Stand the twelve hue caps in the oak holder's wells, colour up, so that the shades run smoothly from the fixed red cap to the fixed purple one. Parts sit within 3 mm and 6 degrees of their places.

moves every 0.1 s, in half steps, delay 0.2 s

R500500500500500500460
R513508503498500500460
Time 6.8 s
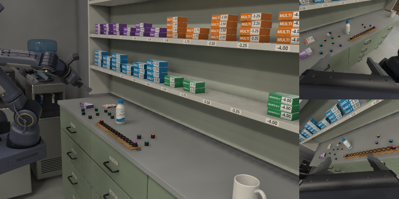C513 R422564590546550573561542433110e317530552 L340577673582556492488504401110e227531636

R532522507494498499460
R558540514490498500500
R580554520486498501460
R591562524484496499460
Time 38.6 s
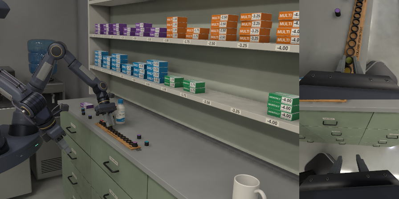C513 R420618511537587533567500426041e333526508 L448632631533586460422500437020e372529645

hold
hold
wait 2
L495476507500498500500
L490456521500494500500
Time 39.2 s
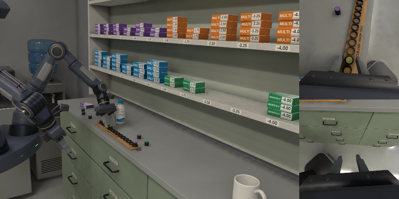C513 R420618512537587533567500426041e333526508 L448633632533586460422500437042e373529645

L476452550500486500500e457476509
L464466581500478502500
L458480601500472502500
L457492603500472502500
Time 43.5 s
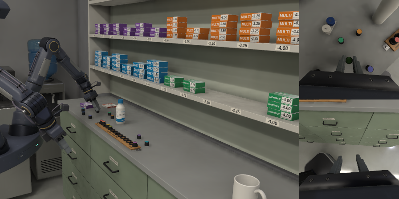C513 R420618512537587533567500426041e333526508 L419628703548587490480500402020e353523665

L543496397500520500500
L543500397500522500500
L542498399500522500500
L545498396500522500500
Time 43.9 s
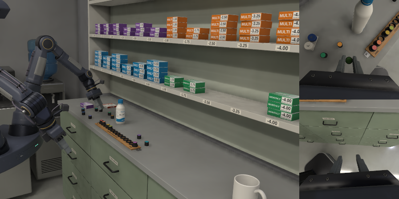C513 R420618512537587533567500426041e333526508 L428623684546588484467500406020e350521660

L543498397500520500500
L542498397498520498500
L542498399498520498500
L544498399500522498500
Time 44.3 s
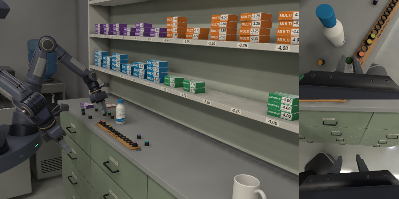C513 R420618512537587533567500426041e333526508 L437623663542588478453501412020e356521653

L544498399500522500500
L542500399500520500500
L537506412500518500500
L528510431500516498500
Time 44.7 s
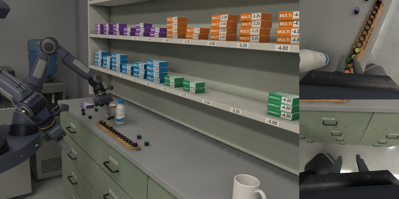C513 R420618512537587533567500426041e333526508 L446623641539588471440500420020e363523644

L517516455498510498500
L508518478498506498500
L502512491
L500504498500502500500
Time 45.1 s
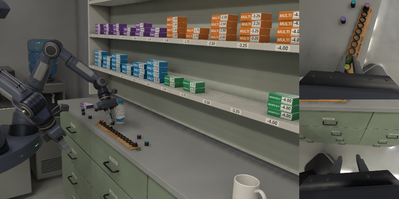C513 R420618511537587533567500426041e333526508 L452625626535588467432500427020e369527638

hold
hold
hold
hold
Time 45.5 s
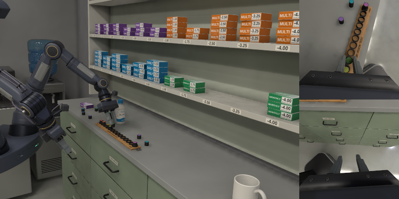C513 R420618512537587533567500426041e333526508 L453627625535588466430500428020e370528637

L498498502
hold
hold
L497498503
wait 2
L498512500
L498524498
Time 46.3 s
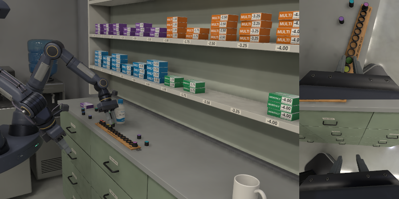C513 R420618512537587533567500426041e333526508 L453627625535588466430500428020e370528638

L498528500
L498520502500500500522
L496516501
L498510500
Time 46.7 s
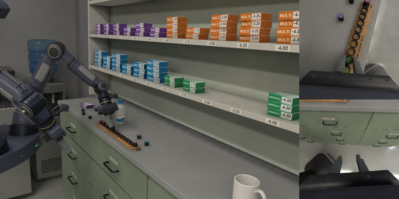C513 R420618512537587533567500426041e333526508 L453631625535588466430500428020e372529638

L498506500
hold
hold
hold
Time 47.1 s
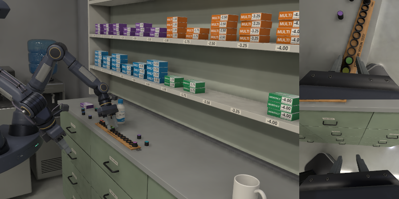C513 R420618512537587533567500426041e333526508 L453633625534588466430500428042e374530638

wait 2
L496476509500498500500
L490458521500492500500
L480454551500482498500e460476506
L470464578500472500500e456476515
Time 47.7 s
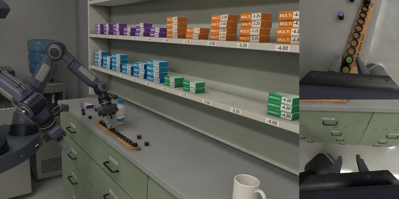C513 R420618512537587533567500426041e333526508 L452631626535588467431500428042e373529638

L465480597500466500500
L464492602500464500500
L465498606500462500500
L467498603500464500500
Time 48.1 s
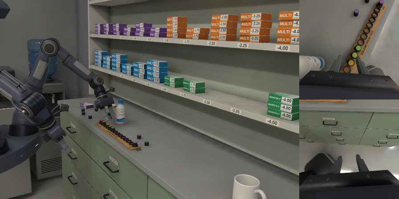C513 R420618512537587533567500426041e333526508 L447625642541587474447500415042e364524642

L469500607502464500500
L475500605502464500500
L480500608500464500500
L484498606500466500500
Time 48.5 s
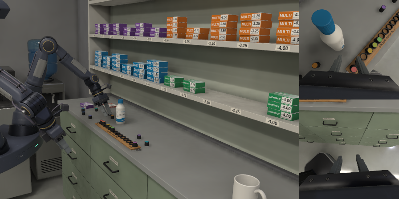C513 R420618512537587533567500426041e333526508 L440625664547587486471500404042e359522648

L488498609500472500500
L492498606502482500500
L494500606
L493500604
